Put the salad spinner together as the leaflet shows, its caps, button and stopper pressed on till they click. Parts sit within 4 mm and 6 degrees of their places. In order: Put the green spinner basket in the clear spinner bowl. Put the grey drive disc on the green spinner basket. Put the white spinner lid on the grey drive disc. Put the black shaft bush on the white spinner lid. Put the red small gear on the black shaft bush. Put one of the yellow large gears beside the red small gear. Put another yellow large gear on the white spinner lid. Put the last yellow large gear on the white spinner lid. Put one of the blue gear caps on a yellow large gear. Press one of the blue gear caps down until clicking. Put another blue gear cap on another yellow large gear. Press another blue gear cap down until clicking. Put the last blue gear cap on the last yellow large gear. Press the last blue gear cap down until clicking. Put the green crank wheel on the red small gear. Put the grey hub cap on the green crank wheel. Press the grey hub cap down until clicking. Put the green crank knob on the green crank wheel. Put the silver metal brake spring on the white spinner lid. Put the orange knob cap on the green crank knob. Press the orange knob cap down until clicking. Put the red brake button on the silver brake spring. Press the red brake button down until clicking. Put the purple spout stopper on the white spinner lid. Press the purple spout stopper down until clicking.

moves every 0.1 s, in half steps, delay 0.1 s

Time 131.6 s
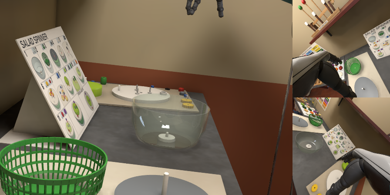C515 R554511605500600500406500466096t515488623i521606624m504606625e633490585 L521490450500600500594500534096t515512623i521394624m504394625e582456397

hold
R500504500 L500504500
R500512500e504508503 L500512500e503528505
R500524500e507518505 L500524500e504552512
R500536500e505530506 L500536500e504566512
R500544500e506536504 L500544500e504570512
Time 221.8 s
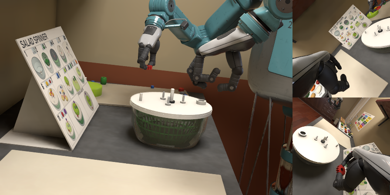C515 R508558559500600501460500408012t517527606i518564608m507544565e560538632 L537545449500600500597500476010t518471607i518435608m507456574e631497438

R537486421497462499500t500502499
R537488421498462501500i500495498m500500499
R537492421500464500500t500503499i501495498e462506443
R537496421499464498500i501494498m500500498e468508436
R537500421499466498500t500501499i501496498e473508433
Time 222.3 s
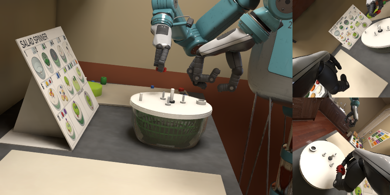C515 R517555539500600501493501400012t517528606i518565608m507544565e548537620 L537546449500600500597500476010t518471607i518435608m507456574e631497438

R531508428498466501500t500500499m500500501
R527518442498466501500
R519522462499468498500m500500502
R510524479499470498500i500497499
R504518491498476501500
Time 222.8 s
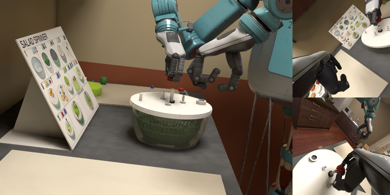C515 R524558525500600501520500402013t517527606i518564608m507544566e543539606 L537546448500600500597500476010t518471607i518435608m507456574e631497438

R501510497
R500502500500498500500
hold
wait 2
R500502500
R500506500
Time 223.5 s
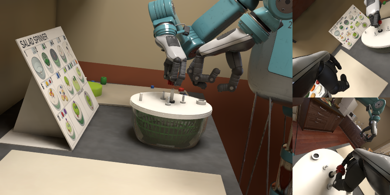C515 R525560523500600500530500405013t517527606i518564608m507544566e543539605 L537546449500600500597500476010t518471607i518435608m507456574e631497438

R501510502
R503512501
R502512499
R500510500
R500510500
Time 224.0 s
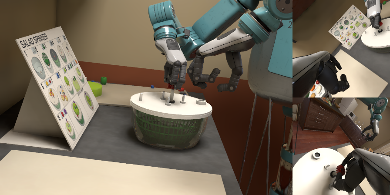C515 R525563523500600500530500405013t517527606i518564608m507544566e544539605 L537546449500600500597500476010t518471607i518435608m507456574e631497438

R498512501
R500512500
R500512500
R500512500
R500512500
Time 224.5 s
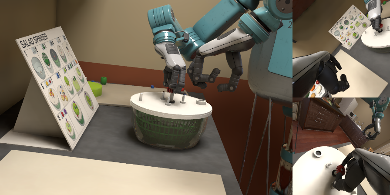C515 R525566524500600500530500405013t517527606i518564608m507544566e544540606 L537546449500600500597500476010t518471607i518435608m507456574e631497438

R500510500
R500510500
R500512500
R500512500
R500512500
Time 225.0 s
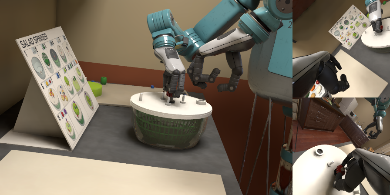C515 R525569524500600500530500405013t517527606i518564608m507544566e545541606 L537546449500600500597500476010t518471607i518435608m507456574e631497438

R500512500
R500512500
R500512500
R501512502i501496498
Rt500502500i501495498
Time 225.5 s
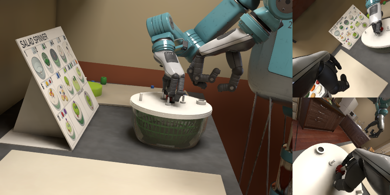C515 R525571524500600500530500405013t517527606i518564608m507544566e546541606 L537545449500600500597500476010t518471607i518435608m507456574e631497438

Rm500500499
R500502500t500503499m500500498
Rt499504498i501494497
Rt499502499i501495498m500500498
Ri501496498
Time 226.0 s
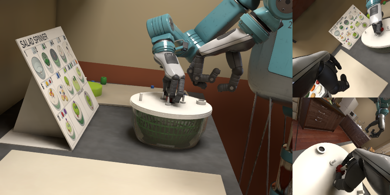C515 R525572524500600500530500405012t518528607i518564608m506544564e547541606 L537546449500600500597500476010t518471607i518435608m507456574e631497438

Rt500501500i500499500m500501500
R500504500t500499500i500501500m500500501
Rt500498500
Rt500497500i500502500
Rt500497500i500502500
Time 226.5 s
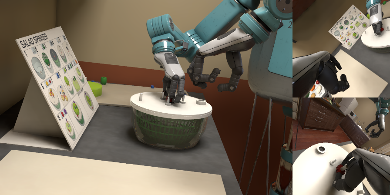C515 R525572524500600500530500405014t518527607i518566608m506545564e547541606 L537545449500600500597500476010t518471607i518435608m507456574e631497438

R499500498t499495500i499506500m500500502
R500490500t499497500m500499506
R500476500
R500458504m500500505
R504448513500498500500m500500506
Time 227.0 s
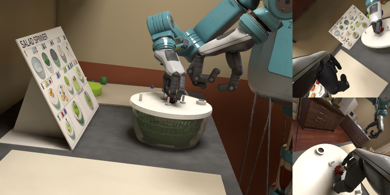C515 R525570524500600500530500405021t517522607i517572608m506543569e546541606 L537546449500600500597500476010t518471607i518435608m507456574e631497438

R511446539500486500500m500500504e489484523
R519454569500476500500e496482545
R524474589500468500500
R529496597502466499500
R530510599502464499500
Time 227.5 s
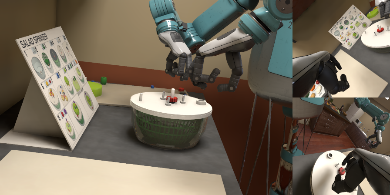C515 R528559536499600500544500410021t517522607i517572608m506543574e544537615 L537546449500600500597500475010t518471607i518435608m507456574e631497438

R529518597501462497500
R529524597501462497500
R529528597502462499500e537476564
R528530596500460500500e538478557
R528532596500460500500e538476553
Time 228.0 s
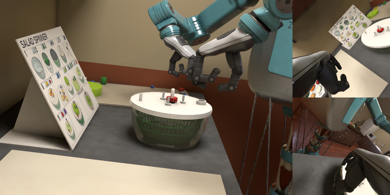C515 R536563562500600500571500429021t517522607i517572608m506543574e552530635 L537545449500600500597500476010t518471607i518435608m507456574e631497438

R527534594502460499500e538476548
R529534593502460499500e537472546
R527536594503460501500e527454549
R527538594503460501500e526454547
R526540592502462499500e532466538
